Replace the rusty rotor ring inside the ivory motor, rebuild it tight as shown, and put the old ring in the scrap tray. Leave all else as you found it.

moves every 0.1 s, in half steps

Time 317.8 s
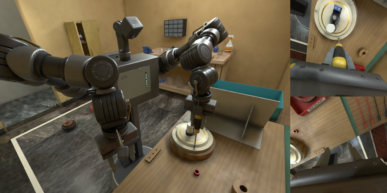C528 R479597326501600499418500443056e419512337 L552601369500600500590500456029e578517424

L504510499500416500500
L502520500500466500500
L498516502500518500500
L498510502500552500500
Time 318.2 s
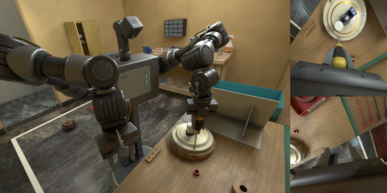C528 R479597326501600499418500443056e419512337 L552602369500600500599500486029e580520423

L496510501500588500500
L496508501502612500500
L495508503500624500500e487480505
L495508505500628500500e486478507
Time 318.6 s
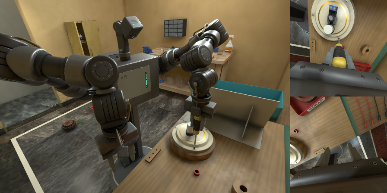C528 R479597326501600499418500443056e419512337 L551603369500600500569500427029e578517424

L497508505500628500500e486478507
L499508506500628500500e486478507
L501508506500628500500e488478510
L501508506500630500500e486480509
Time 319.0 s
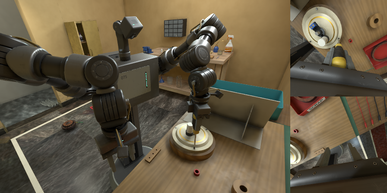C528 R479597326501600499418500443056e419512337 L551603371500600500490500400029e575512426

L503508507500628500500e484480507
L503508505500630500500
L505508503500628500500
L505508503500630500500
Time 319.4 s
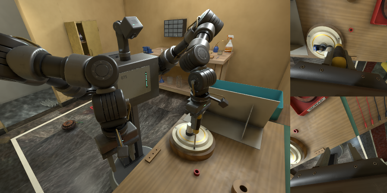C528 R479597326501600499418500443056e419512337 L551603372500600500418500442029e572508427

L506508501500628500500
L506508501500628500500e495492505
L506508499500628500500e506504501
L507508497500630502500e508506502
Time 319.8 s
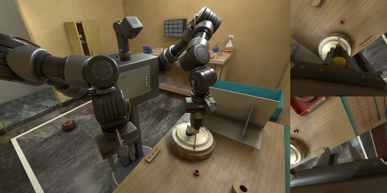C528 R479597326501600499418500443056e419512337 L552603372501600500403501523029e570506428

L507508495500630502500e509508498
L505508495500630502500e502502498
L503508495500628502500e507506497
L503508495500628502500e503506497
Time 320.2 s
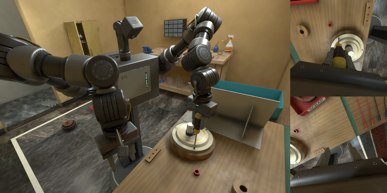C528 R479597326501600499418500443056e419512337 L554603372501600500454500589029e571506428

L502508492500628502500e505508495
L501506494500622502500e503508495
L499496496500580500500
L498488498500528500500
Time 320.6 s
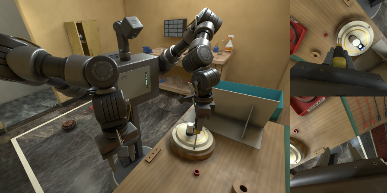C528 R479597326501600499418500443056e419512337 L554603370500600500527500596029e570507428

L500486502500460500500
L499490506500406500500
L498498508500376500500
L499500506500370500500
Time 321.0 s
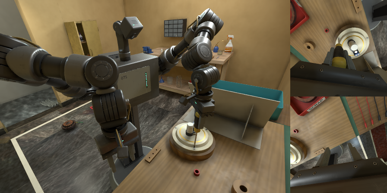C528 R479597326501600499418500443056e419512337 L554601371500600500478500598029e573508428

L497500505500368500500
L495500505500368500500
L493500505500368500500
L493500503500368500500e509514496
